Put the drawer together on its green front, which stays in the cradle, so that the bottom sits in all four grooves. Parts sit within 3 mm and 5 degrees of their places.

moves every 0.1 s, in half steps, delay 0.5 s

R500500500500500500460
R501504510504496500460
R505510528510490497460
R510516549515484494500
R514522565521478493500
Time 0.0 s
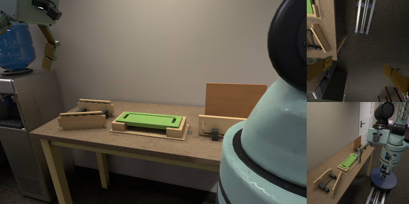C520 R402521385459591507471495404176e499350343

R517526573525476493460
R517526577527474491460
R515524577527472491460
R515526577527472491460
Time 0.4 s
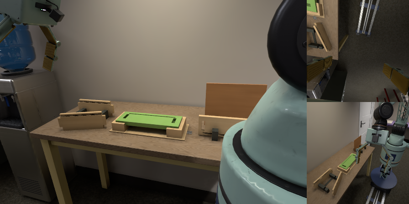C520 R402522388459591509476499403176e498351344

R517526575527472491460
R517524573527472491460
R516524571527472491465
R514526571527472491500
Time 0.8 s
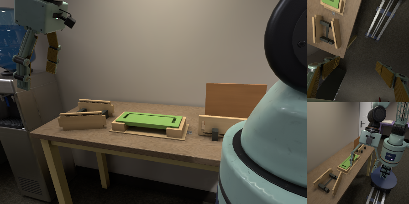C520 R405526403462591516495516401130e495353350

R514524569527472491500
R516524569525470491500
R514522567525470491500
R512520565525470491500
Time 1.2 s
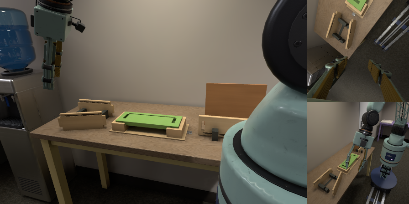C520 R408531420464590525520534408066e491357358

R509522561523470491500
R509520559523470491500
R509518555523468491500
R508518553523468491500
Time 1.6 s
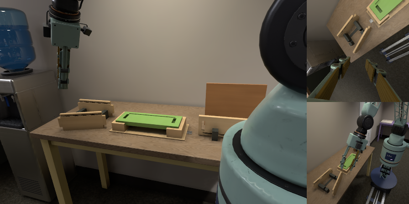C520 R410535432464588531539545420060e489360364

R506518552521468491500
R506520550521470491500
R505518546521470491500
R505518544521468491500
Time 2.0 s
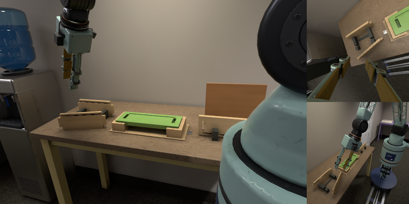C520 R411539444462585537558553438060e487365372

R505518542521468491500
R502520538521468493500
R502520536519468494500
R502520534519468492500
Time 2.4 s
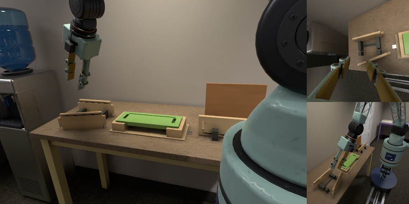C520 R412543456458581540575556465060e487370382

R502518532519468492500
R500518530519466494500
R500516530519466494500
R499514528517466494500
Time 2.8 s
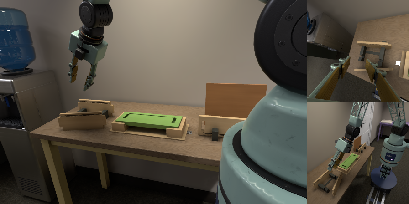C520 R413547464453578540583555492060e487375390

R497514527517466494500
R497514529517466494500
R497512529519466494500
R497510529519468494500
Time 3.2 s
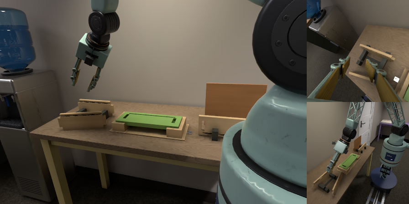C520 R413551470448576539585550517060e487379396

R499510528517468494500
R499506528517466494500
R502506532519466494500
R502508532519468492500
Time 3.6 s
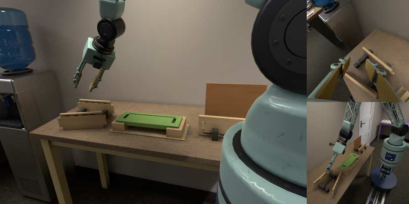C520 R412554476442574535579540546060e490384405

R504506532519468492500
R508506533519468492500
R512508533519468492500
R512510535519468492500
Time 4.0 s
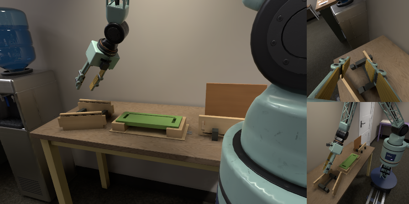C520 R412555482438573530567529569060e492388412

R516516534519470492500
R518528530519472492500
R513538523513478492500
R507544511
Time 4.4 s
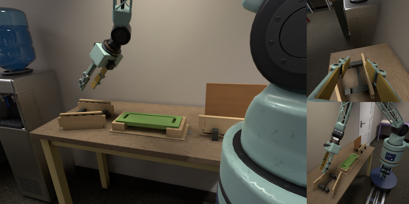C520 R414557489436573525550514586060e495392417

R500532504502498500500
R500516500
hold
hold
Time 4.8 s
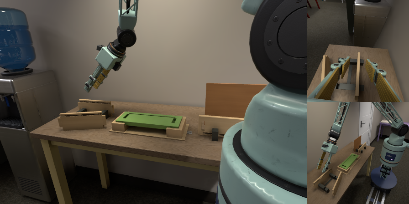C520 R417561494436574521533502594060e497396422

R500504500500500498480
R500524500
R500548500
R502574500
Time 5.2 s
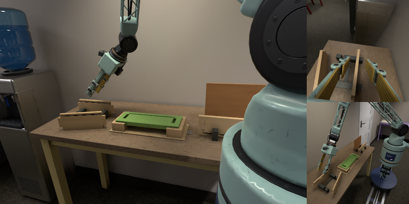C520 R417567496436574520530500595060e497401426

R502586498502502500500
R502584498
R500574500
R502556500
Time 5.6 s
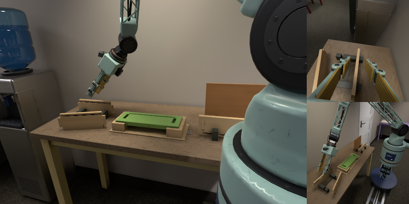C520 R417569495437575520530500595050e496402427

R502542500
R500520500
R500506500500500500500
hold
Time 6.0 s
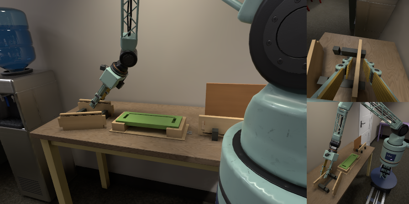C520 R417586495437575521531499595040e493414434

R500498500500500500460
hold
R500502500
hold
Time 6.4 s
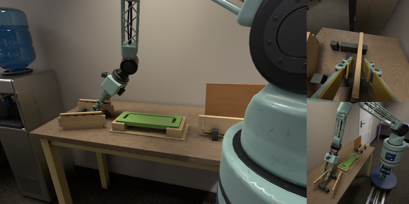C520 R417594495437574521531499595040e491421438

hold
hold
hold
hold
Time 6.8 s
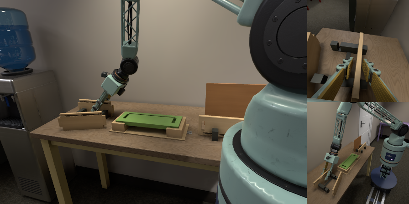C520 R417593495437574521531499595030e491421438

R500484500
R500468500
R500456502
R500458500
R500458500
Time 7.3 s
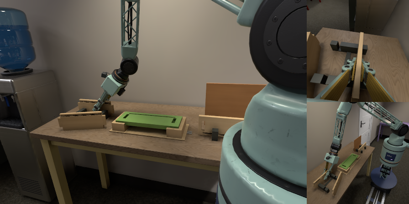C520 R417594495437574521531499595012e491421438

R502458500
R502460500
R500462500
R500476500
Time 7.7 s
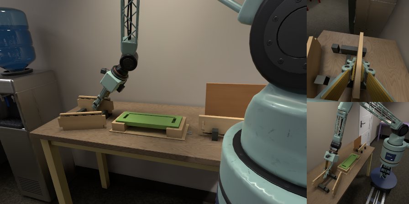C520 R417588495437574522531499595012e492417435

hold
hold
hold
R505476505500502500500
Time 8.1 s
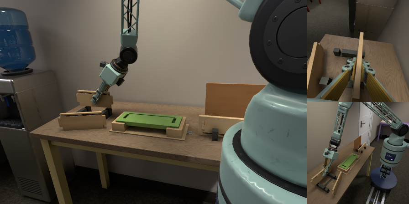C520 R418579495437574521531499595012e494410432

R514458512502506498500
R540458532501516490500
R564478551502526484500
R583492559502532480500
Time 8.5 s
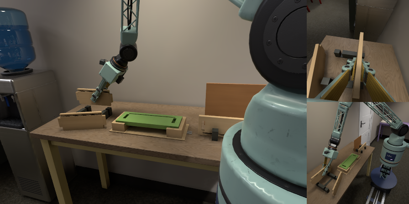C520 R417577495437575521531499595012e494408431

R593494551501534478500
R598494543499536478500
R601494532497536476500
R601496520495536476500
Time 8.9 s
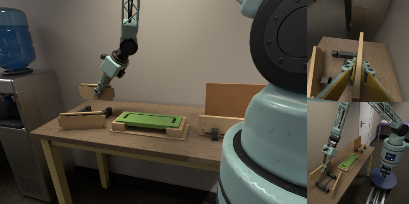C520 R424571501443578527540497592012e497401427

R600494510495536476500
R601492500493534477500
R601492488489534477500
R598488478487534477500
